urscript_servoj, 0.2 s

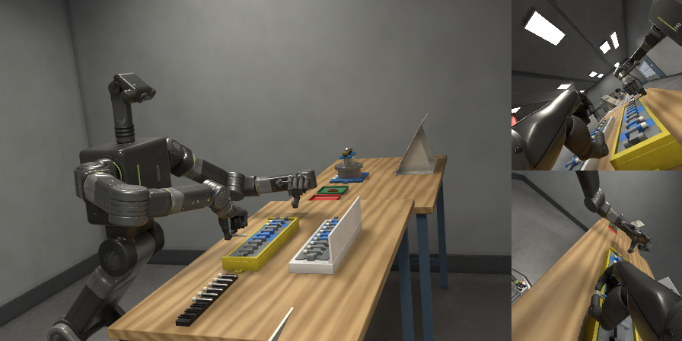R joints 88 41 -98 116 101 -39 -25, 356 -7 51, -1 15 -99, -1 99 15, 1, tips 18 34 106, 18 56 108, 7 45 63, -10 43 56, -22 42 51. L joints 37 46 -22 71 142 -84 -85, 477 252 102, 8 -82 -57, -5 57 -82, 22, tips 17 -22 107, 17 -73 108, 7 -44 74, -10 -40 66, -21 -39 59. Torso joints 295. Base. Camera 1112 -1604 580, -37 91 -18, 93 36 -11
servoj([1.5341, 0.7239, -1.7020, 2.0281, 1.7542, -0.6758, -0.4341]) # right
rq_move(251) # right
set_thumb([0.018, 0.034, 0.106]) # right
set_index([0.018, 0.056, 0.108]) # right
set_middle([0.007, 0.045, 0.063]) # right
set_ring([-0.010, 0.043, 0.056]) # right
set_little([-0.022, 0.042, 0.051]) # right
servoj([0.6375, 0.8091, -0.3768, 1.2322, 2.4704, -1.4725, -1.4820]) # left
rq_move(197) # left
set_thumb([0.017, -0.022, 0.107]) # left
set_index([0.017, -0.073, 0.108]) # left
set_middle([0.007, -0.044, 0.074]) # left
set_ring([-0.010, -0.040, 0.066]) # left
set_little([-0.021, -0.039, 0.059]) # left
set_torso([0.295])
set_base([0.000, 0.000, 0.0000])

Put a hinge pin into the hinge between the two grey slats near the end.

servoj([1.5671, 0.5062, -1.7336, 1.9773, 1.5827, -0.6395, -0.1692]) # right
rq_move(255) # right
set_thumb([0.019, 0.039, 0.104]) # right
set_index([0.019, 0.052, 0.106]) # right
set_middle([0.007, 0.045, 0.064]) # right
set_little([-0.021, 0.042, 0.052]) # right
rq_move(198) # left
set_middle([0.007, -0.043, 0.073]) # left
set_ring([-0.010, -0.040, 0.065]) # left
set_little([-0.021, -0.040, 0.059]) # left
set_base([0.000, 0.000, 0.0001])
